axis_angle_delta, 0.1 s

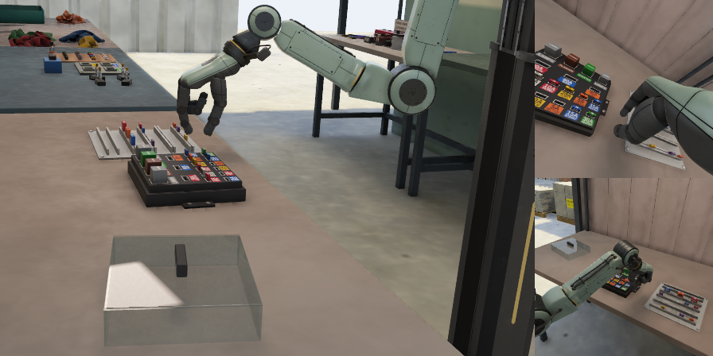R 584 21 933, 5 4 -100, 98 16 5, 10, tips 20 36 149, 21 77 150, 8 52 89, -14 48 79. Base. Camera 464 1461 1269, -2 -96 -29, -100 1 6

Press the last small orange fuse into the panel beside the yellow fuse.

position: 1.5 -5.0 0.0; rotation: -0.63 -0.55 -0.55 0.7; gripper: 1.0; thumb: 0.0 0.0 0.0; index: 0.0 0.0 0.0; ring: 0.0 0.0 0.0
base: 0.0 0.0 0.0
